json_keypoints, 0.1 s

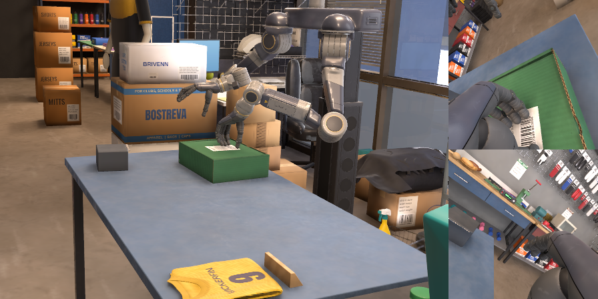R 468 -200 1002, 49 -14 -86, 83 -21 51, 96, tips 15 -12 123, 21 106 124, 4 106 125, -12 107 121, -28 104 102. L 401 48 898, 0 1 -100, -33 94 1, 37, tips 15 -21 125, 21 -73 125, 4 -73 125, -13 -73 122, -27 -75 109. Base. Camera 1347 1957 1385, -42 -88 -23, -91 42 3
{"right": {"points": [408.8, -183.0, 1104.6, 419.8, -187.9, 971.8, 516.5, -211.9, 1031.4], "thumb": [14.7, -12.0, 122.8], "index": [21.0, 105.8, 124.1], "middle": [4.0, 105.8, 125.0], "ring": [-12.4, 106.5, 121.5], "little": [-28.0, 104.4, 102.2]}, "left": {"points": [401.6, 46.7, 1018.2, 391.9, 74.3, 898.4, 410.6, 20.8, 898.0], "thumb": [14.8, -21.0, 124.8], "index": [20.8, -72.8, 125.0], "middle": [3.9, -72.6, 125.2], "ring": [-12.6, -73.1, 122.0], "little": [-27.5, -75.1, 108.9]}, "base": [0.0, 0.0, 0.000]}

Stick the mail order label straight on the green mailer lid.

{"right": {"points": [408.9, -183.0, 1104.5, 419.8, -187.9, 971.8, 516.5, -211.9, 1031.3], "thumb": [14.8, -11.8, 122.8], "index": [21.0, 105.9, 123.9], "middle": [4.0, 105.3, 125.2], "ring": [-12.3, 106.7, 121.3], "little": [-27.6, 104.5, 101.9]}, "left": {"points": [402.4, 46.7, 1015.4, 392.6, 74.6, 895.6, 411.4, 20.7, 895.2], "thumb": [14.7, -21.1, 124.8], "index": [20.6, -72.2, 125.4], "middle": [3.8, -72.8, 125.5], "ring": [-12.7, -73.0, 122.1], "little": [-27.6, -75.3, 108.9]}}
